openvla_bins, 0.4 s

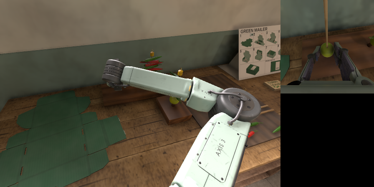R -106 -52 700, -8 7 99, 99 -5 9, 39. Base. Camera 1357, 0 -76 -65

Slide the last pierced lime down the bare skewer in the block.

128 128 128 129 128 128 110 128 128 128
